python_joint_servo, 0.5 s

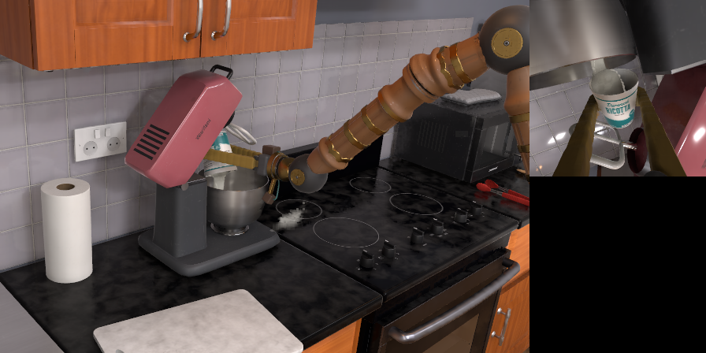R joints -12 22 116 4 -44 6, 1025 205 266, 98 16 -8, -15 98 15, 87. Camera -184 1186 806, 66 -66 -36, -68 -73 8
arm.servo_j([-0.218, 0.383, 2.032, 0.078, -0.767, 0.104])
arm.gripper.move(0.087)

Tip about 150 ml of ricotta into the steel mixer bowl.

arm.servo_j([-0.216, 0.384, 2.039, 0.074, -0.775, 0.106])
arm.gripper.move(0.076)
